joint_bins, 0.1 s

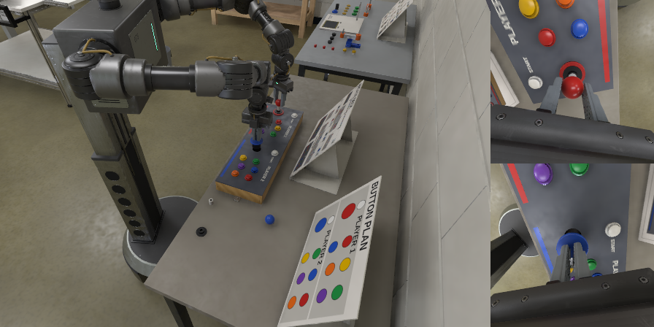R joints 88 -3 -113 81 -67 2 102, 501 -4 118, 0 0 -100, 96 -30 0, 8. L joints 94 23 -127 78 -55 11 13, 591 260 116, 0 0 -100, -71 70 0, 33. Torso joints 880. Base. Camera 540 -949 907, -7 71 -70, 100 8 -1

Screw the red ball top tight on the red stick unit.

126 128 127 126 129 127 127 1 125 129 129 127 129 126 84 54 133 128 128 128
